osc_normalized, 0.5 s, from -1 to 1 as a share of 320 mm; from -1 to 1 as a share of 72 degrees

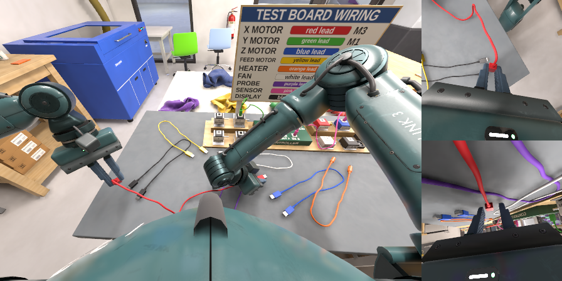R 357 -163 19, 29 -69 -66, 92 40 -1, 32. L 294 249 124, -25 -22 -94, -64 77 -1, 15. Base. Head 0 47. Camera 109 0 465, 68 0 -73, 0 -100 0

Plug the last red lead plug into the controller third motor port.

[-0.011, -0.002, -0.009, -0.007, 0.000, -0.056, 1.00, 0.000, 0.000, 0.000, 0.000, 0.000, 0.000, 1.00, 0.000, 0.000, 0.000, 0.000, 0.000]
